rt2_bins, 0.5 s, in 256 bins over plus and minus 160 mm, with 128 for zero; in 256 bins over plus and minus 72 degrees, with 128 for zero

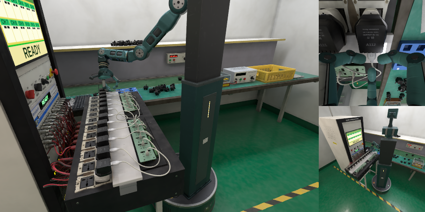R 401 323 164, -7 -19 -98, 63 -77 10, 26, tips 0 -22 137, 18 11 136, -18 11 136. Base. Camera -684 745 540, 72 -56 -41, -62 -79 -2

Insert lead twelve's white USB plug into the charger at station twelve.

0 128 128 132 128 128 128 202 128 127 128 128 128 128 128 128 128 128 128 128
